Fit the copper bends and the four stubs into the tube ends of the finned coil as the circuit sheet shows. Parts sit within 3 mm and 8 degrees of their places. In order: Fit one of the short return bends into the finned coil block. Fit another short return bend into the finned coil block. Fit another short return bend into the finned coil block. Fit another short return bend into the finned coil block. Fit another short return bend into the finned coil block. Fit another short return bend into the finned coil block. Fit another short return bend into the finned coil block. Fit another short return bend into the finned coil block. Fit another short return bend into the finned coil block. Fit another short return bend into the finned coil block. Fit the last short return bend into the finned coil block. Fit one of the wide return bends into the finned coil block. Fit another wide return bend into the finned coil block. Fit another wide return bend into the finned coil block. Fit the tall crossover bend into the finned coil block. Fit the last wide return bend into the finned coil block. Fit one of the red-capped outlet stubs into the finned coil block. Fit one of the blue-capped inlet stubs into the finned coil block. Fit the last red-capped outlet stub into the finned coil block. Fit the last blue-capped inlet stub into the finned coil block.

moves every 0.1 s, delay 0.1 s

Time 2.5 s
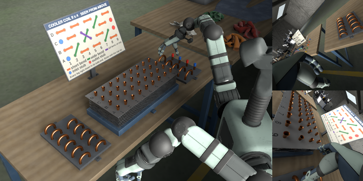C539 R546701584500600500400500499080t513490603i518589604m503590605r489590602e586642529 L493688376501600500600499500018t512496605i517465598m504465594r493478568e573646341

R501476499e500478500 L501477499r500499496e499478501
R501472499e502477500 L501473499r500498496e500476502
R502473499e501478500 L501473498r499498496e500477502
R502476499e500479500 L502476499r499498496e500478501
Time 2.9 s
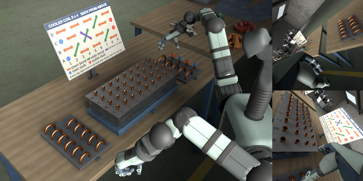C539 R546691584500600500400500499080t513490603i518589604m503590605r489590602e587633529 L493679376501600500600499500018t512496605i517465598m504465594r493476562e573637341

R501478499e499479500 L502479499r499498496e499479500
R500478499e499479500 L501479499r500498497e499479500
R501478499e499479500 L501478499e499479501
R501477499e500479500 L501478499e500479501
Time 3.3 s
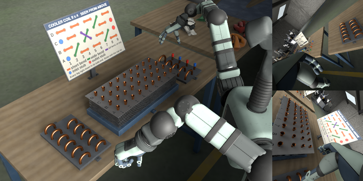C539 R546682584500600500400500499080t513490603i518589604m503590605r489590602e587624529 L493669376501600500600499500018t512496605i517465598m504465594r492473557e573628341

R501478499e500479500 L501479499e500479500
R501478499e499479500 L501479499e499479500
R501478499e499479500 L501478499e499479500
R501477499e499479500 L501478498e499479500
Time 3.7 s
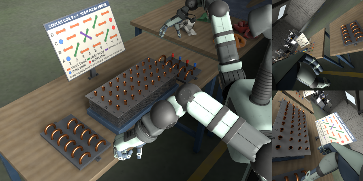C539 R546672584500600500400500499080t513490603i518589604m503590605r489590602e587615529 L493660376501600500600499500018t512496605i517465598m504465594r492473557e573618341

R501478499e499479500 L502479499e500479500
R502479499e499479500 L502480499e500479500
R502479499e499479500 L501479499e499479500
R501477499e499478500 L501478498e499479500
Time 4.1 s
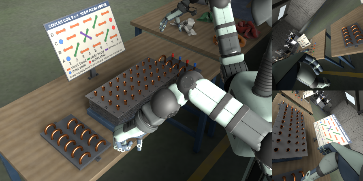C539 R546663584500600500400500499080t513490603i518589604m503590605r489590602e587606529 L493651376501600500600499500018t512496605i517465598m504465594r492473557e574609341

R501476498e499478500 L501477499e499478500
R501477498e499478499 L501478499e499478500
R501481499e498479500 L501481499e499480499
R501485499e497481500 L502486498e499483498
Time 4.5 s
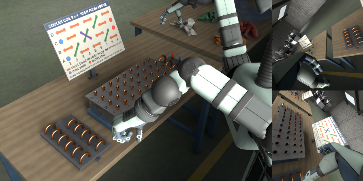C539 R546654584500600500400500499080t513490603i518589604m503590605r489590602e587596529 L493641376501600500600499500018t512496605i517465598m504465594r492473557e573600341

R502491499e497488500 L502491499e499489498
L501496499
hold
hold
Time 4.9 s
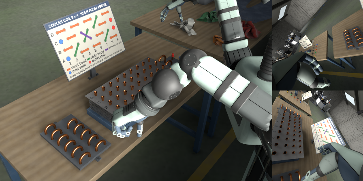C539 R546650584500600500400500499080t513490603i518589604m503590605r489590602e586591529 L493637376501600500600499500018t512496605i517465598m504465594r492473557e573595340

hold
R501498498
B500500499
B503499492
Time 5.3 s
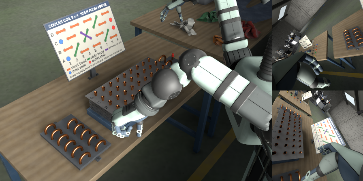C539 R546650584500600500400500499080t513490603i518589604m503590605r489590602e586591529 L493637376501600500600499500018t512496605i517465598m504465594r492473557e573595340

B507497481
B511494468
B514492456
B518490446
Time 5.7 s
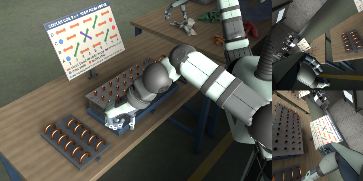C539 R553650590500600501400500506080t513490603i518589604m503590605r489590602e588591532 L487637386501600501600499493018t512496605i517465598m504465594r492473557e566595344

B521489438
B523487431
B524486425
B525485422
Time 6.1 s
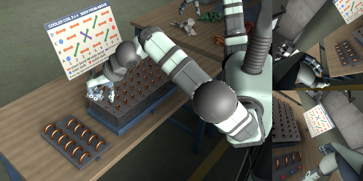C539 R575650606501600500403500525080t513490603i518589604m503590605r489590602e598591541 L471637418501600500597499475018t512496605i517465598m504465594r492473557e542595361

B526485421
B526485422
B524486425
B522487430
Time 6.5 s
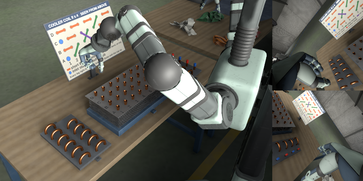C539 R605650619500600500411500547080t513490603i518589604m503590605r489590602e613591550 L461637461501600500588499453018t512496605i517465598m504465594r492473557e517595387

B520489437
B518490445
B515492455
B511494467
